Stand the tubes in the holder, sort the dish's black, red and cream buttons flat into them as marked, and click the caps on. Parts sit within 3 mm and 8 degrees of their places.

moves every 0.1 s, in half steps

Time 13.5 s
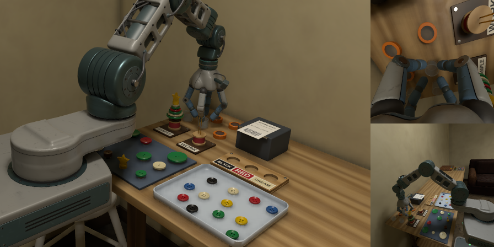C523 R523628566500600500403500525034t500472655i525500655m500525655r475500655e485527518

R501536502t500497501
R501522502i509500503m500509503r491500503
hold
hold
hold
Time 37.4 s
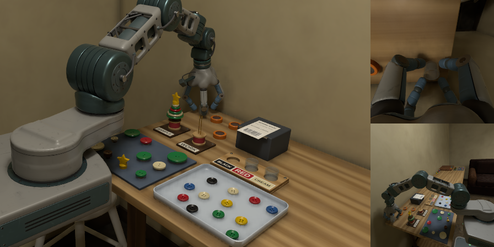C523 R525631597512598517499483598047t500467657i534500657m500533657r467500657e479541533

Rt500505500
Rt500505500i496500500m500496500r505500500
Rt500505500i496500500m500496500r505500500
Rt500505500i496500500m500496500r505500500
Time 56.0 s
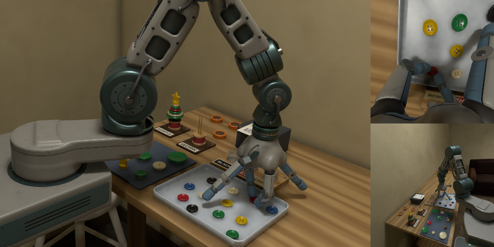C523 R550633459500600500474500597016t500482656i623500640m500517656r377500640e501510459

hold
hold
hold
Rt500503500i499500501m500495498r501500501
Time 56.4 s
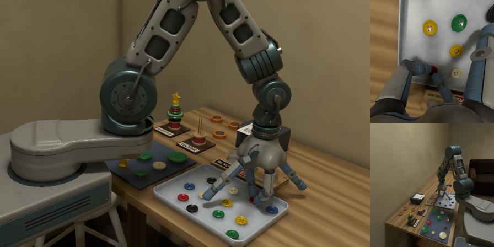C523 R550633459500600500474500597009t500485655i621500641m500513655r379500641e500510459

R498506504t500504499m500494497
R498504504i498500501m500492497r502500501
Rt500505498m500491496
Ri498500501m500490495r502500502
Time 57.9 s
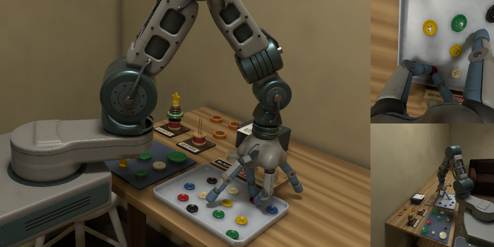C523 R550632459500600500474500597008t500485655i613500648m500513655r389500648e500509459

Rm500477485r502500501
Rt500515491m500476484r502500501
Rt500516491m500475483r501500501
hold
Rt500517490i499500501m500473482r501500501
Rt500518489m500472480r502500501
hold
Rt500519488i502500498m500470478r502500501
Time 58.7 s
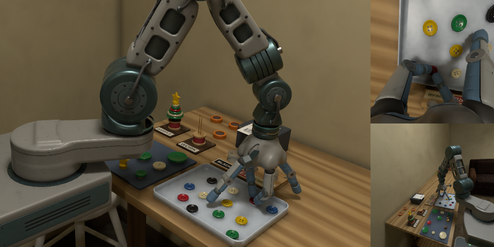C523 R550632459500600500474500597008t500485655i612500648m500513655r392500650e500509459

hold
R498502504t500521487i502500499m500468477r501500501
Rt500521486i496500503m500468475r502500502
R498500504t500522486i494500504m500467475r503500502
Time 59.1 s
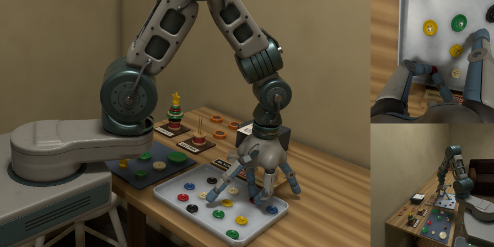C523 R550632459500600500474500597008t500485655i612500648m500513655r393500651e500509459

R497498502t500523485i497500502m500466473r504500502
R497496502i498500501m500465472
R497492502t500524484i497500502m500464471r503500502
R498490504i496500502m500463470r503500502
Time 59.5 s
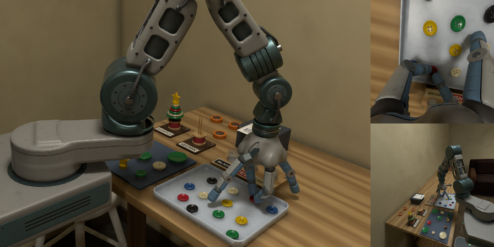C523 R550631459500600500474500597008t500486655i608500651m500513655r397500653e499509459

R498484504t500525483i496500503m500463469r504500502
R498478504i496500502m500462468
R497476502
R497478502i500500499m500462469r502500501
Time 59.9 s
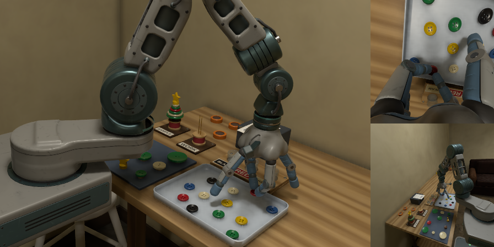C523 R550626459500600500474500597008t500486655i603500653m500513655r401500655e496507459

R498488504i498500501
R498496504i495500502r502500501
hold
hold
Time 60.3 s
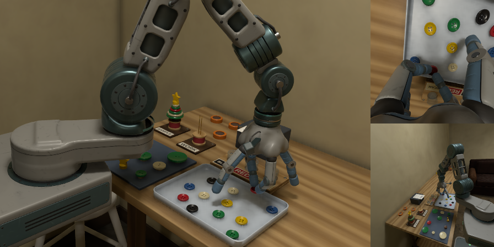C523 R550625459500600500474500597008t500486655i599500655m500513655r402500656e494507459

R493484519i497500501m500463469
R489464538
R488450561
R490446576
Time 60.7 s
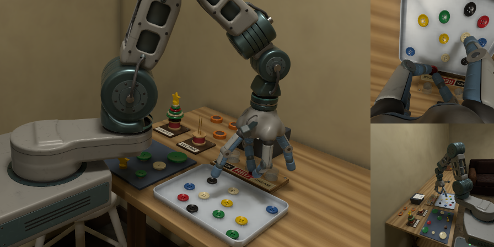C523 R548617467501600500474500597008t500486655i597500656m500513655r402500656e489505461

R500454587498498501500
R507466594
R512482595500498500500
R518492592500498500500
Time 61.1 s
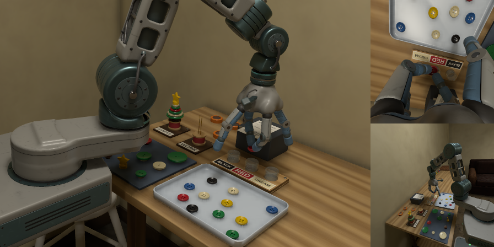C523 R550610486500600500473500596008t500486655i597500656m500513655r402500656e487505469

R515498577
R513502559
R507504532
hold
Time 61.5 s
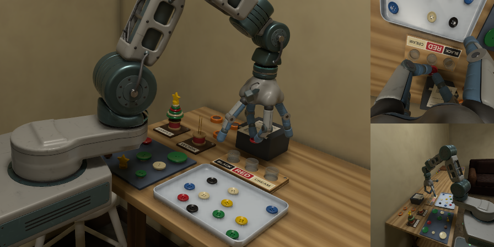C523 R553610496500600499472501596008t500486655i597500656m500513655r402500656e491508476

hold
hold
hold
hold
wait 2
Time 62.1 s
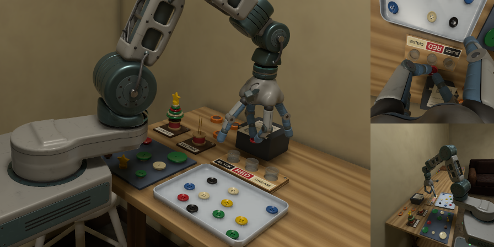C523 R553610495500600500472500596008t500486655i597500656m500513655r402500656e490508476

R498526501
R498548501
R498560501
R497556502
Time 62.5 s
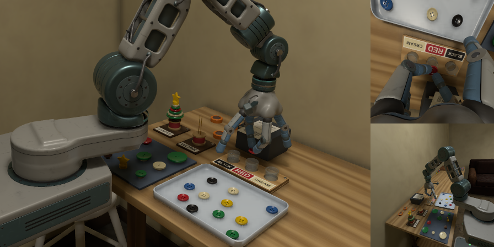C523 R553619495500600500472500596008t500486655i597500656m500513655r402500656e494510477

R497546502
R497534502
hold
R498506504
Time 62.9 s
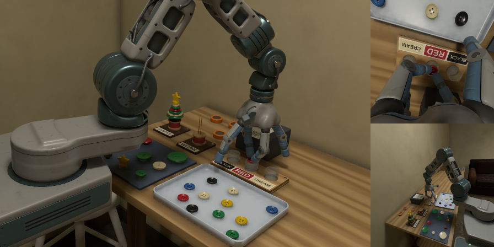C523 R553625495500600500472500596008t500486655i597500656m500513655r402500656e498512479

hold
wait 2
Rt500522485i503500499m500466473r498500499
Rt500510494i511500495m500482488r487500493
Rt500496500i520500488m500503499r479500487
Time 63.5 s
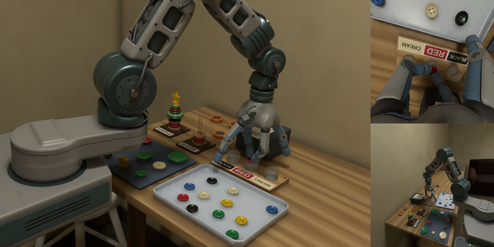C523 R553625495500600500472500596009t500485655i603500653m500513655r396500653e498512479

Rt500490502i519500488m500511502r481500487
Rt500489503i514500490m500514503r486500490
Rt500493502i511500491m500511503r491500492
Rt500498501m500504501
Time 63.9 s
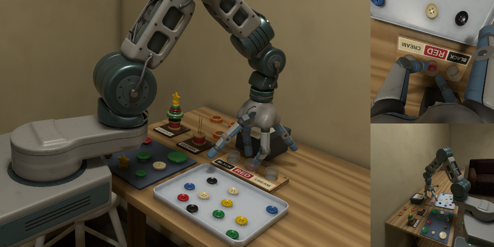C523 R553625495500600500472500596030t500475657i621500641m500525657r378500640e498512479

hold
R496494501500504500500
R491482497500510500500
R484478494500520500500
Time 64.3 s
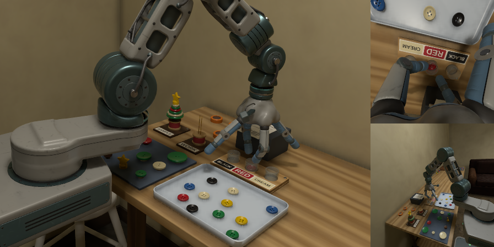C523 R552622495500600500477500597030t500475658i624500638m500525657r376500638e496511478

R480486492500532500500
R480494492500538500500
R479498490500538500500
R476498489500538500500
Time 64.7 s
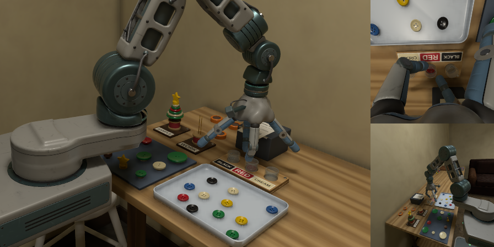C523 R548620492501600500504500600030t500475658i624500638m500525657r376500638e492509477

R476500489498538501500
R476500489498538501500
R477502491500538500500
R477502491500538500500
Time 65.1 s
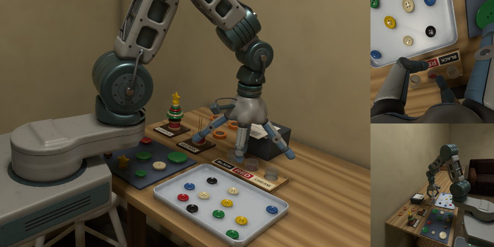C523 R543620489501600500532500595030t500475658i624500638m500525657r376500638e488507476

R477502491500538500500
R476504489500538500500
R476504489500538500500
R476504489498538501500
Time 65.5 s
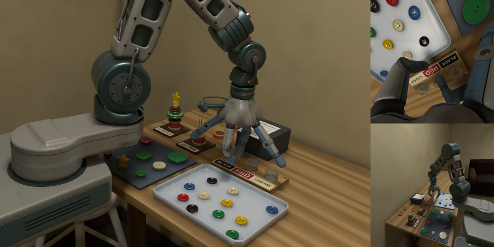C523 R539620487501600500557499582030t500475658i624500638m500525657r376500638e484506475

R479504490498538501500
R477504491500538500500
R477502491500538500500
R476502489500538500500
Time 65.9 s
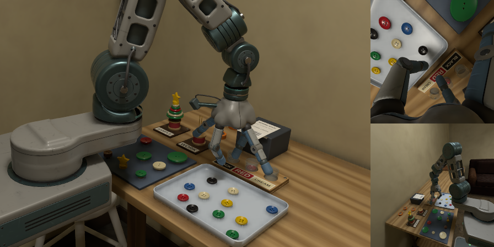C523 R535621484501600500578499563030t500475658i624500638m500525657r376500638e480505475

R476504489500538500500
R477504491500538500500
R477504491500538500500
R477504491499538503500
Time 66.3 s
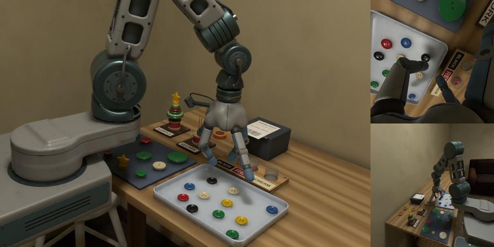C523 R530621481501600500592499539030t500475658i624500638m500525657r376500638e476504474

R477504491498538501500
R477504491500536500500
R476504489500536500500
R483502492500530500500
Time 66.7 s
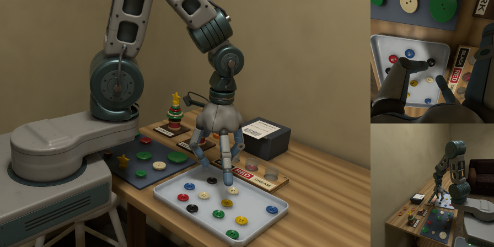C523 R526621478501600500599499513030t500475658i624500638m500525657r376500638e472503474

R490502499
hold
hold
hold
R499520503
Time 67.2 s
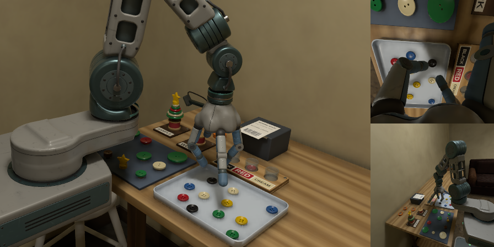C523 R525622478501600500600499509030t500475658i624500638m500525657r376500638e471503474

R499540503
R499548503
R498544504
R498534504
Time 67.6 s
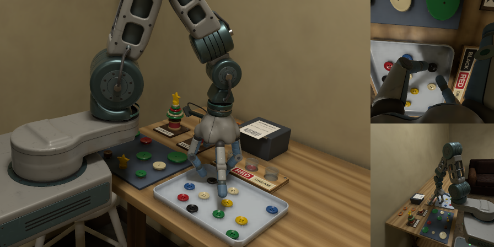C523 R525630478500600500600500510030t500475658i624500638m500525657r376500638e480505476

R498524504
R498514504
hold
hold
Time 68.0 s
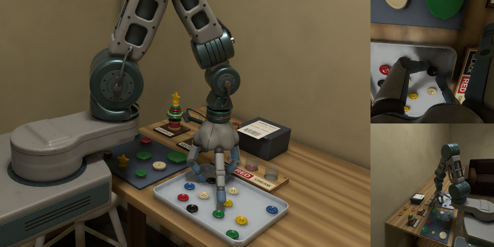C523 R525633478500600500600500510030t500476657i624500638m500525657r376500638e483506476

Rt500505500m500495500
hold
Rt500505500
Rt500505500m500495500
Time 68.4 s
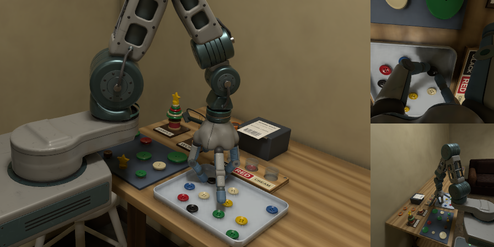C523 R525633478500600500600500510021t500480658i624500638m500521658r376500638e483506476

Rt500505497i499500501m500492496
Rt500504497i497500503r501500501
Rt500506498i496500504m500490496r502500502
Rm500493498
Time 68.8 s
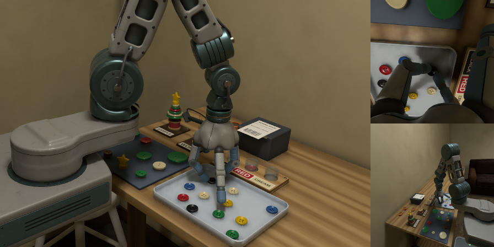C523 R525633478501600500600499510011t500485656i621500641m500514655r377500639e483506476

R497502502i499500501r502500502
Rt500502499m500496498
Rt500502498m500495497
Rt500503498i499500500m500493496r501500501
R498504504
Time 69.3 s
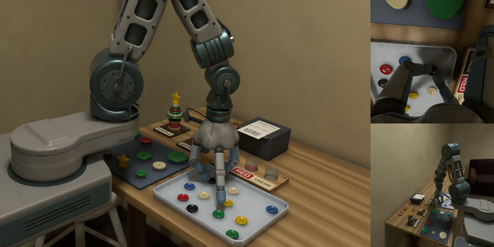C523 R525633478501600500600499510009t500486655i620500642m500514655r379500641e482506476

R498502504t500505498i498500501m500491496r502500501
Ri496500503m500490495
Rt500506497i498500502m500489494r502500502
Rt500507496i498500502m500488493r505500504
